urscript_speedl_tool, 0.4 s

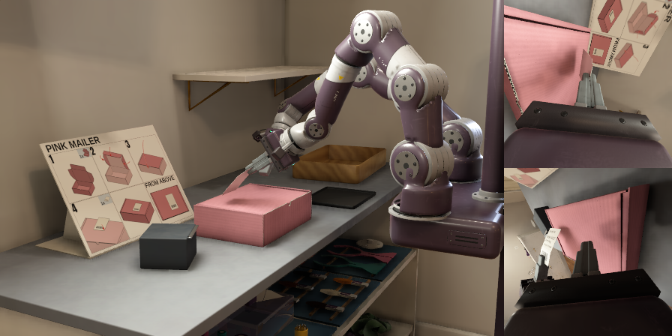R 36 365 1811, -36 71 -60, 36 70 62, 0. L 0 322 1631, -73 56 39, -49 -83 27, 0. Base. Camera 1303, 0 19 98, 100 0 0

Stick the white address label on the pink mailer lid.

speedl(in_tool([0.000, 0.001, -0.001, 0.00, 0.00, 0.00]), a=5) # right
rq_move(255) # right
speedl(in_tool([-0.147, 0.003, 0.004, 0.02, 0.00, 0.00]), a=5) # left
rq_move(255) # left
set_base([0.000, 0.000, 0.000])
